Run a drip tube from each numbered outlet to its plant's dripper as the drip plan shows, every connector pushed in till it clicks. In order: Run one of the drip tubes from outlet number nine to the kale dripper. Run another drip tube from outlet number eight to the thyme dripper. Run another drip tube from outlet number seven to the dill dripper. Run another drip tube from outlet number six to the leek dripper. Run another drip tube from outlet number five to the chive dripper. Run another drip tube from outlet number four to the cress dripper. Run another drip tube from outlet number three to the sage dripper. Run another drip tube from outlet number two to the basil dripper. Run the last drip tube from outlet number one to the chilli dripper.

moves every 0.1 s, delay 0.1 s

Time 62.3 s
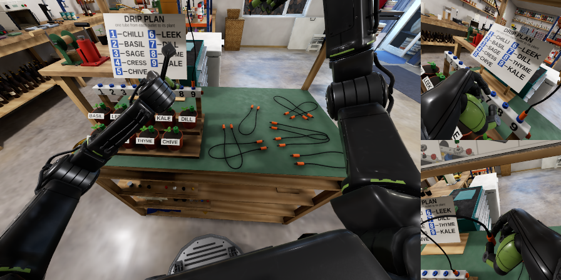C548 R530515393432568527532495594002t518534606i519557608m506545564r490542558l478541553e580544318 L462562376533552579587516454011t517471606i517434608m507457574r490459566l479461559e414581291

L453481475493497499500e470488487
L453482476493497499500e472488486
L454482476492497499500e473487485
L454482475492497499500e475488484
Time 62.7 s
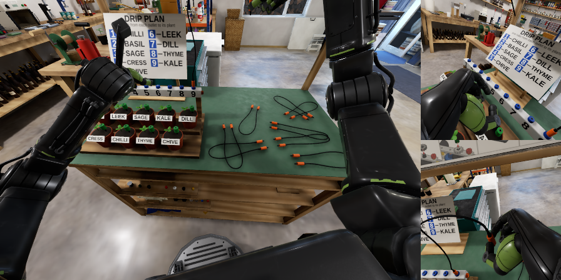C548 R530515393432568527532495594002t518534606i519557608m506545564r490542558l478541553e581544318 L441555366531559574589509456011t517471606i517434608m507457574r490459566l479461559e401576285

L454482475493497500500e476487483
L454482476493497500500e476486482
L454482476493497499500e477485481
L454483476493497499500
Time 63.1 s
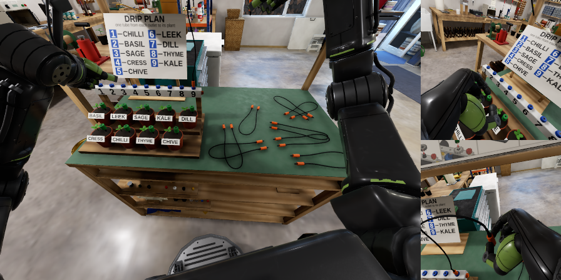C548 R530514393432568527532495594002t518534606i519557608m506545564r490542558l478541553e581544318 L421548355528567569591503459011t517471606i517434608m507457574r490459566l479461559e390570277

L464486481494498500500
L484493490497499500500
L497498498
hold
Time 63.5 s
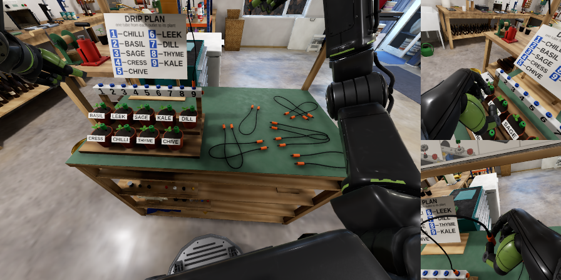C548 R530514394432569527532495594002t518534606i519557608m506545564r490542558l478541553e581544318 L409544349527571565592500462011t517471606i517434608m507457574r490459566l479461559e383566271

hold
hold
hold
L501499498
hold
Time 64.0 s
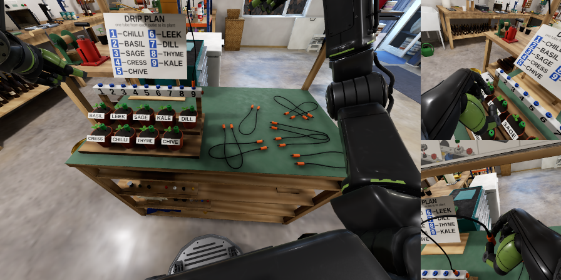C548 R530514393432569527532495594002t518534606i519557608m506545564r490542558l478541553e581544318 L409544349527571565592500462011t517471606i517434608m507457574r490459566l479461559e383566271

L501499499
hold
hold
hold
R483513492500502501500i501494497
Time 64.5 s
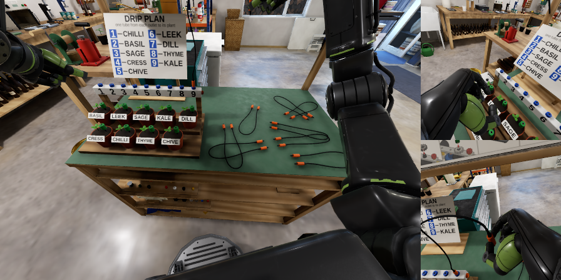C548 R530514394432569527532495594002t518534606i519557608m506545564r490542558l478541553e581544318 L410544349527571565592500462011t517471606i517434608m507457574r490459566l479461559e383566271

R466527487501505501500t500504498m500500499r499501499l500501499
R460533486501506501500i501493497 L500499499
R460531485500505502500t500505497i501493496l500501499
R460532485500505502500r500500499
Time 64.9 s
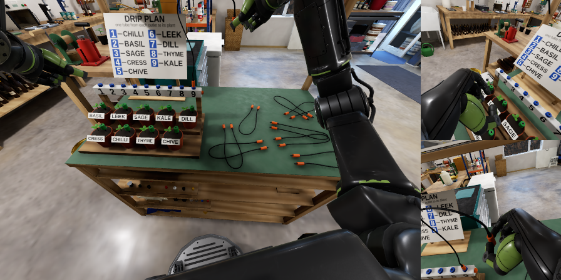C548 R516526389433567532539494592002t518534606i518557608m507545563r490543557l478542552e579552319 L410544349527571565592500462011t517471606i517434608m507457574r490459566l479461559e383566271

R461532485501506501500m500500499
R461532485500505501500e482515504
R461532485500505501500t500504498i501494497l500500499
R461531486500505502500
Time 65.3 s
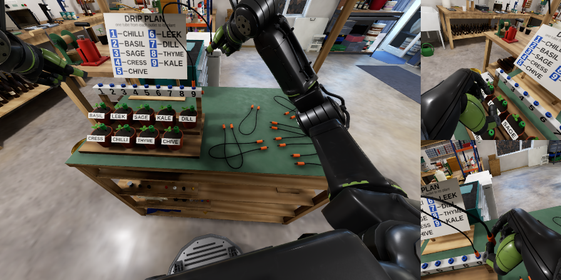C548 R499540383435566538547495588002t518534606i518557608m507545563r490543556l478542551e573560321 L410544349527571565592500462011t517471606i517434608m507457574r490459566l479461559e384566271

R460532486500506502500
R461532486500506501500
R461531485501505501500
R462532485501505501500e470514498
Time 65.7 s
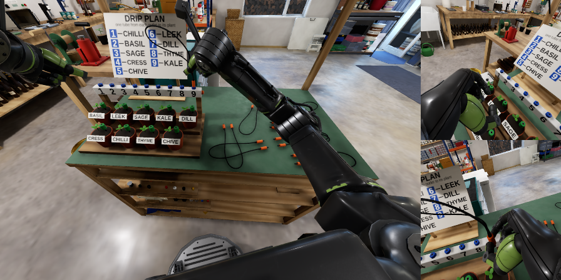C548 R481555378437564544554496584002t518534606i518557608m507545562r490543556l478542551e561568322 L410544349527571565592500462011t517471606i517434608m507457574r490459566l479461559e384566271

R463533486500506502500e469512497
R466536490500505502500
R471540495501504501500
R481537500
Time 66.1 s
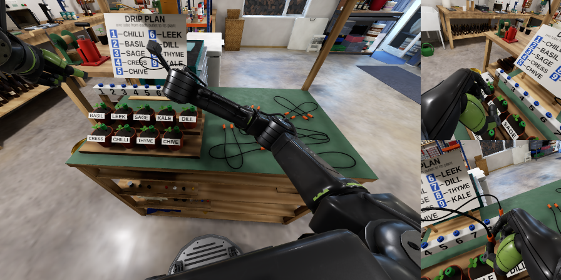C548 R465571374439562549561496579002t518534606i518557608m507545562r490543556l478542551e548575321 L410544349527571565592500462011t517471606i517434608m507457574r490459566l479461559e384566271

R490531503
R497518502
hold
hold
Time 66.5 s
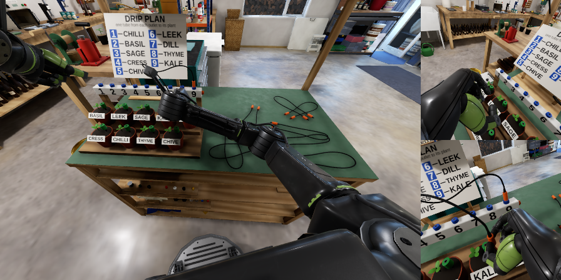C548 R461582375440562550562496579002t518534606i518557608m507545562r490543556l478542551e544582318 L410544349527571565592500462011t517471606i517434608m507457574r490459566l479461559e384566271

hold
hold
hold
R503499500
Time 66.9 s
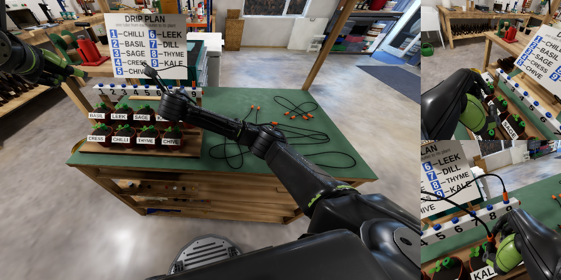C548 R461582375440562550562496579002t518534606i518557608m507545562r490543556l478542551e544582318 L410544349527571565592500462011t517471606i517434608m507457574r490459566l479461559e384566271

R504499501
hold
hold
hold
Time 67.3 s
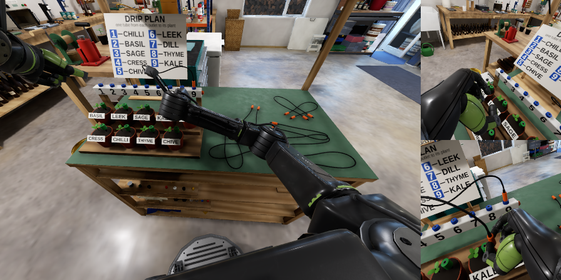C548 R461582375440562550562496579002t518534606i518557608m507545562r490543556l478542551e544582318 L410544349527571565592500462011t517471606i517434608m507457574r490459566l479461559e384566271

hold
R494502508e493495501
R487506515e486494500
R487507513i501493496e487497499
R493508507t500505497i502492495
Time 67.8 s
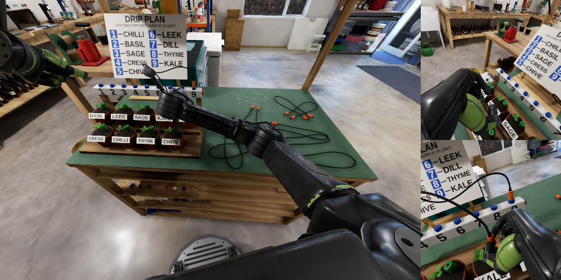C548 R457585380440562550562496579002t518534606i518557608m507545562r490543556l478542551e541581318 L410544349527571565592500462011t517471606i517434608m507457574r490459566l479461559e384566271

R498506503t500504498i501493496
R501504500i501494496
R502503499i501494497
R501504499
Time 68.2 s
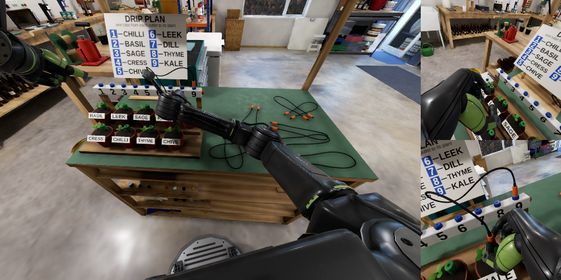C548 R456587381440562550562496579002t518534606i519557607m507545562r490543556l478542551e540582318 L410544349527571565592500462011t517471606i517434608m507457574r490459566l479461559e384566272

R501504500t500505498i502493496
R501505500t500506497i502492495
Rt500507497i502491495
Rt499509496i501490494
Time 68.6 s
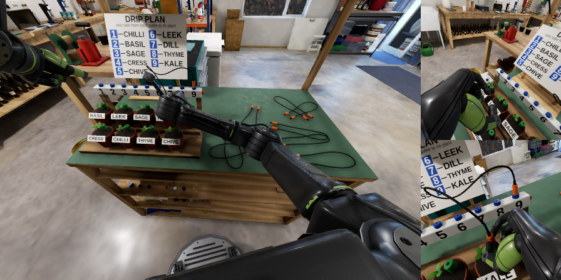C548 R456588381440562551561496579001t519534606i520556607m507545562r490543556l478542551e540582318 L410544349527571565592500462011t517471606i517434608m507457574r490459566l479461559e384566272

Rt500510496i501489494
hold
Rt500510495
Ri502488493
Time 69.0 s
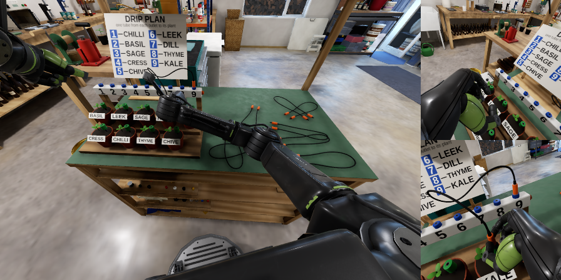C548 R456588381440562551561496579001t518534606i519556607m507545562r490543556l478542551e540582318 L410544349527571565592500462011t517471606i517434608m507457574r490459566l479461559e384566272

hold
hold
hold
hold
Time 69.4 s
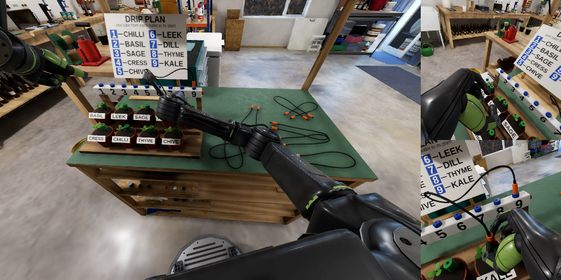C548 R456589381440562550561496579001t518534605i522556607m507545562r490543556l478542551e540583318 L410544349527571565592500462011t517471606i517434608m507457574r490459566l479461559e384566272

hold
hold
hold
hold
Rt501512494i500487492
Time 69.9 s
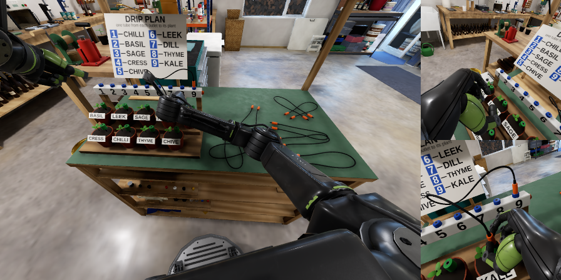C548 R456589381440562550561496579001t518534605i522556607m507545562r490543556l478542551e540583318 L410544349527571565592500462011t517471606i517434608m507457574r490459566l479461559e384566272

Rt501518490i501482487
R503503500501500499500t502519490i502481487
R502505499503500497500t502520489i504480486
R502507499504500496500
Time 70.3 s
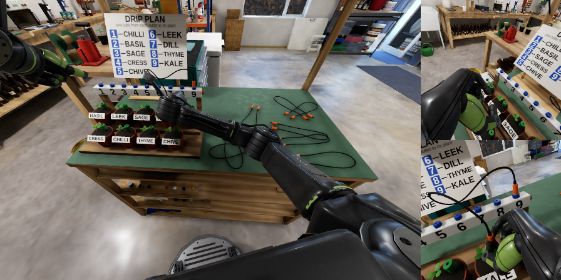C548 R456589381441561552561493579000t519535605i519556607m507545562r490543556l478542551e540583318 L410544349527571565592500462011t517471606i517434608m507457574r490459566l479461559e384566272

R502509499503500496500
R503510499503501497500
R502512499503501497500
R502513499503500496500
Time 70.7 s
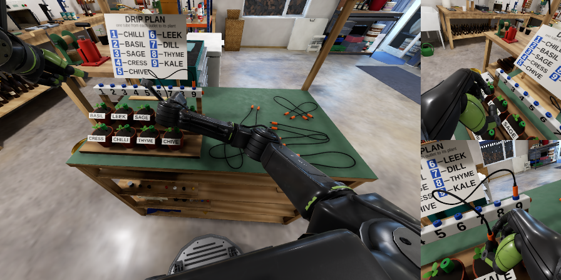C548 R456590382444561556561485578000t520535605i519556607m507545562r490543556l478542551e539583318 L410544349527571565592500462011t517471606i517434608m507457574r490459566l479461559e384566272

R502513500502500496500
hold
R503510500500500499500
Rt499519491
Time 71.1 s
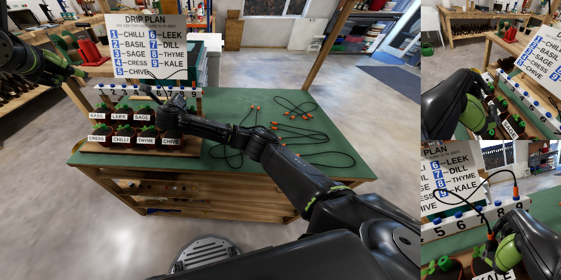C548 R456590382445561558560481577000t521536604i519556607m507545562r490543556l478542551e539584318 L410544350527571565592500462011t517471606i517434608m507457574r490459566l479461559e384566272

hold
R501499500500500500500
hold
hold
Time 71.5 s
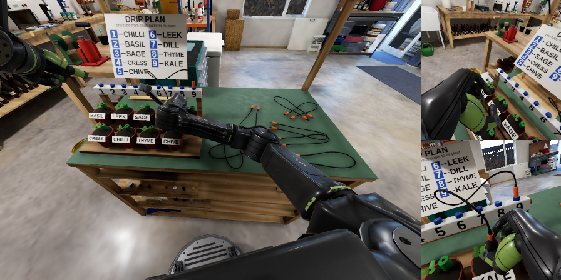C548 R456590382445561558560481578000t520535605i519556607m507545562r490543556l478542551e540584318 L410544350527571565592500462011t517471606i517434608m507457574r490459566l479461559e384566272

hold
R501499499
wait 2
Ri505479485
Rt500518490i505480485
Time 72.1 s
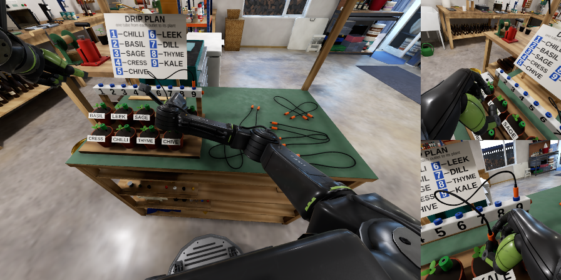C548 R456590381445560558560481578000t520535605i519556607m507545562r490543556l478542551e539584317 L410544349527571565592500462011t517471606i517434608m507457574r490459566l479461559e384566272

Rt499509496i502489494
Rt500499500i500499500
Rt500498500i500502500
Rt500496501i499504499
Rt499493502i499508499m500499503r500499502l501499502
Rt498492502i499509500m500499506r500499504l500499503
Rt498498500i499505501m500500506r500497505l501498506
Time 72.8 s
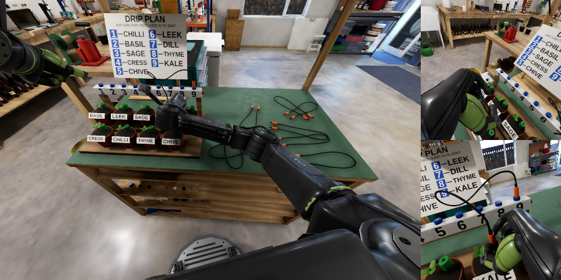C548 R456590381445560558560481578010t519529607i518563607m507544564r490542557l478541552e540584317 L410544349527571565592500462011t517471606i517434608m507457574r490459566l479461559e384566271

Ri500501500m500500506r500499506l500499503
Ri500499500m500500506
Rr500501503l500500502
Rr500500502
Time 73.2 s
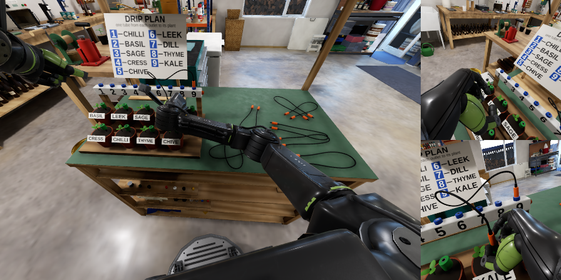C548 R456590381445560558560481578012t517528606i517566608m507544573r490541564l478540556e540584317 L410544349527571565592500462011t517471606i517434608m507457574r490459566l479461559e384566271

hold
R506501496499501500500r500499501l501500501
R514506491499501499500l501500501
R522499484r500500501
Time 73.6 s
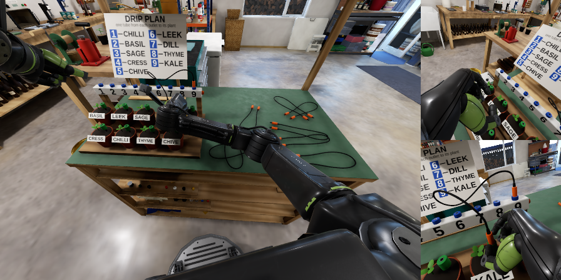C548 R457591380446561558561481577011t517528606i517566608m507544574r490540565l478540558e540584317 L410544349527571565592500462011t517471606i517434608m507457574r490459566l479461559e384566271

R531485478l500500502
R534471475e528496504
R535465478499500500500l500499501e526489506
R537464485498501500500e526486506
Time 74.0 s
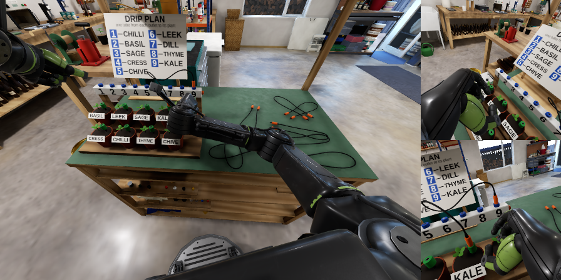C548 R470583371446561558561481577011t517528606i517566608m507544574r490540566l479540560e550585318 L410544349527571565592500462011t517471606i517434608m507457574r490459566l479461559e384566271

R541467494496502501500e528486504
R545470501495502501500e530487502
R547471505495502500500e531488500
R548473506495503500500e531486499
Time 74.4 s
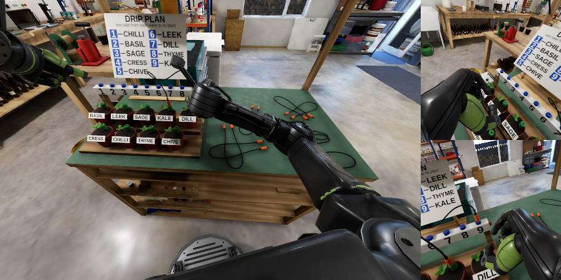C548 R488570369447564555563486577011t517528606i517566608m507544574r490540566l478539560e563579319 L410544349527571565592500462011t517471606i517434608m507457574r490459566l479461559e384566271

R548473506495503501500e529484498
R547473506495503501500e530487496
R546472506496503501500e528486495
R546473506496503500500e527486494
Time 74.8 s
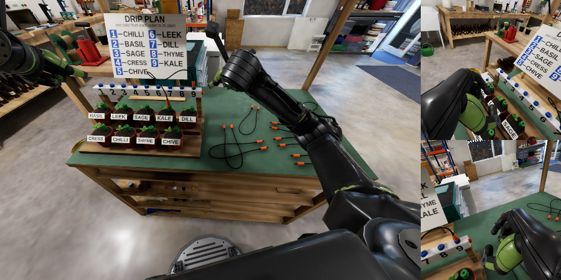C548 R509559371448567553566492575011t517528606i517566608m507544574r490540566l479539560e576574318 L410544349527571565592500462011t517471606i517434608m507457574r490459566l479461559e384566271

R547473506495503500500e524485494
R547473506495503501500e523484493
R547473506495503501500
R534480504496502500500
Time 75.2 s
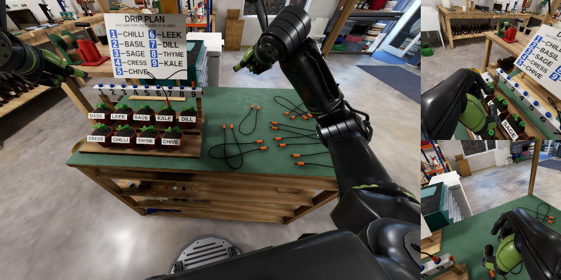C548 R529547374450571550569499572011t517528606i517566608m507544574r490540566l479539560e587567315 L410544349527571565592500462011t517471606i517434608m507457574r490459566l479461559e383566271

R515490501
hold
hold
hold
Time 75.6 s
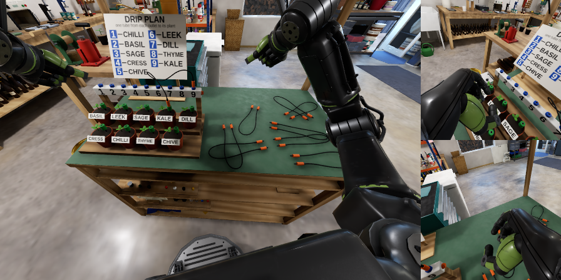C548 R535544375450572549570501571011t517528606i517566608m507544574r490540566l479539560e591564314 L410544349527571565592500462011t517471606i517434608m507457574r490459566l479461559e383566271

hold
hold
R500500498
R499500498
hold
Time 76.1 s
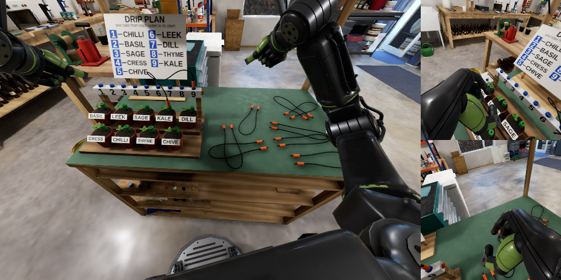C548 R535544375450572549570500571011t517528606i517566608m507544574r490540566l478539560e590564314 L410544349527571565592500462011t517471606i517434608m507457574r490459566l479461559e383566271

hold
R500499499501499499500t500499500i500501500
R500505500503494496500
R499511502504488492500t500499500
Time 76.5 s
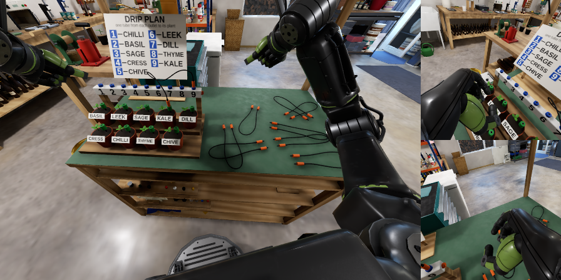C548 R535544375451572549569499572012t517528606i517566608m507544574r490540566l479539560e591564314 L410544349527571565592500462011t517471606i517434608m507457574r490459566l479461559e383566271

R499514503505486490500
R498514502506486489500
R498514502506486489500
R498514502505486490500
